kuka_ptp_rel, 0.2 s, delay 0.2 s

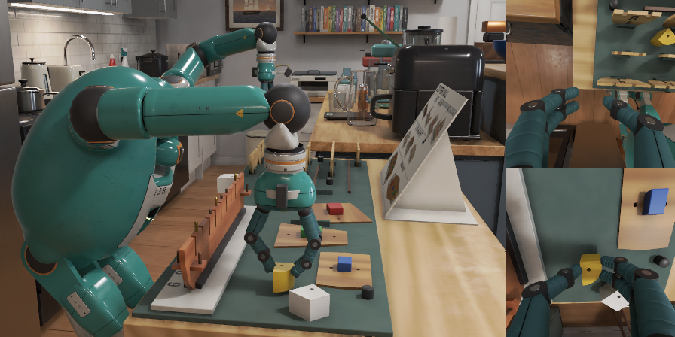R joints 94 93 -64 68 99 -93 -3, 522 -557 53, 0 0 -100, 100 3 0, 24, tips 0 -21 145, 12 22 146, -12 19 146. L joints 109 120 -60 121 -62 101 -57, 342 406 164, 0 -1 -100, 2 -100 1, 34, tips 0 26 145, 12 -25 147, -12 -25 147. Torso joints 380. Base. Camera 618 -1336 384, -17 96 -23, 98 18 0

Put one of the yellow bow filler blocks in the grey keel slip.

R: PTP_REL {A1 0.46, A2 5.24, A3 1.68, A4 2.58, A5 1.42, A6 -3.20, A7 -1.21}
R: GRIP(9.5)
L: PTP_REL {A1 -0.03, A2 -0.10, A3 -0.02, A4 -0.09, A5 -0.05, A6 0.00, A7 -0.01}
L: GRIP(34.0)
